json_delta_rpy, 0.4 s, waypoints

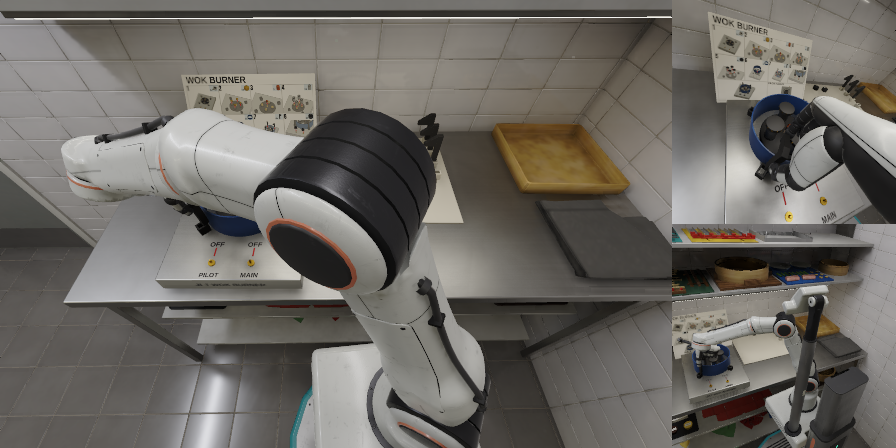R 522 438 179, 16 22 -96, 76 -65 -2, 25, tips 21 33 176, 22 96 177, 9 64 89, -14 61 79, -31 59 72. Base. Camera 15 152 711, 60 -6 -80, -10 -100 0

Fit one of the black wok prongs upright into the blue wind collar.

{"arm": {"position": {"x": 5.6, "y": 1.8, "z": 0.1}, "rotation": {"roll": -2.6, "pitch": 3.2, "yaw": -9.8}, "grip": 0.07, "thumb": {"thumb_x": 0.3, "thumb_y": 16.0, "thumb_z": -3.1}, "index": {"index_x": 1.3, "index_y": -10.3, "index_z": -2.1}, "middle": {"middle_x": 0.0, "middle_y": 0.1, "middle_z": 0.0}, "ring": {"ring_x": -0.6, "ring_y": -0.2, "ring_z": 0.3}, "little": {"little_x": 0.6, "little_y": -0.1, "little_z": 0.0}}, "base": {"forward": 0.1, "left": 0.2, "turn_left": 0.0}}
